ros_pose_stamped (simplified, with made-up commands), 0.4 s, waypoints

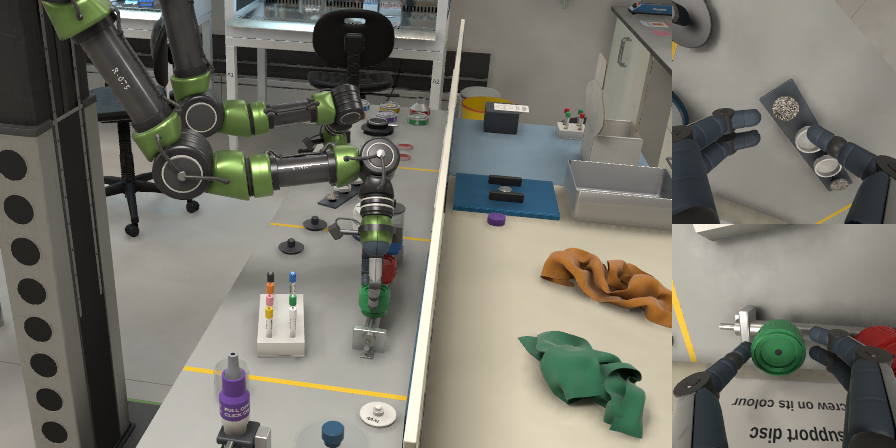R 584 -135 915, 0 0 -100, -17 99 0, 58, tips 0 -41 146, 12 34 146, -12 34 146. L 405 439 884, 0 1 -100, -54 84 1, 43, tips 0 31 129, 12 -29 131, -12 -30 131. Base. Camera 707 -1334 1622, -15 89 -43, 98 18 3
right_pose: {position: {x: 0.5840, y: -0.1349, z: 0.9151}, orientation: {x: 0.084, y: -0.997, z: 0.002, w: 0.001}}
right_gripper: {position: 0.0580}
right_thumb: {thumb_x: 0.0000, thumb_y: -0.0409, thumb_z: 0.1457}
right_index: {index_x: 0.0115, index_y: 0.0341, index_z: 0.1464}
right_middle: {middle_x: -0.0115, middle_y: 0.0345, middle_z: 0.1462}
left_pose: {position: {x: 0.4052, y: 0.4394, z: 0.8842}, orientation: {x: -0.279, y: 0.960, z: 0.004, w: 0.000}}
left_gripper: {position: 0.0433}
left_thumb: {thumb_x: 0.0000, thumb_y: 0.0307, thumb_z: 0.1293}
left_index: {index_x: 0.0115, index_y: -0.0295, index_z: 0.1308}
left_middle: {middle_x: -0.0115, middle_y: -0.0300, middle_z: 0.1306}
base: {forward: 0.0000, left: 0.0000, turn_left: 0.000}

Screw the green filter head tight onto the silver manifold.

right_pose: {position: {x: 0.5412, y: -0.1206, z: 0.9188}, orientation: {x: 0.267, y: -0.964, z: 0.003, w: 0.002}}
right_gripper: {position: 0.0504}
right_thumb: {thumb_x: 0.0000, thumb_y: -0.0370, thumb_z: 0.1444}
right_index: {index_x: 0.0115, index_y: 0.0386, index_z: 0.1464}
right_middle: {middle_x: -0.0115, middle_y: 0.0389, middle_z: 0.1462}
left_pose: {position: {x: 0.4038, y: 0.4401, z: 0.8844}, orientation: {x: -0.279, y: 0.960, z: 0.003, w: 0.001}}
left_gripper: {position: 0.0436}
left_thumb: {thumb_x: 0.0000, thumb_y: 0.0309, thumb_z: 0.1294}
left_index: {index_x: 0.0115, index_y: -0.0295, index_z: 0.1310}
left_middle: {middle_x: -0.0115, middle_y: -0.0303, middle_z: 0.1307}
base: {forward: -0.0002, left: 0.0002, turn_left: 0.000}
